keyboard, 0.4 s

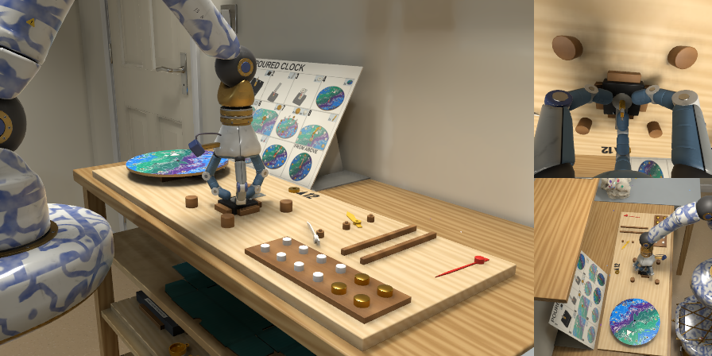R -58 321 959, -1 100 -1, -19 0 98, 29, tips 0 -24 132, 19 11 132, -19 11 132. Base. Camera 355, 0 28 96, 100 1 0

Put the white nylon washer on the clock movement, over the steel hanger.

> z54 thumb 0 -21 14 index 19 11 14 middle -24 14 16
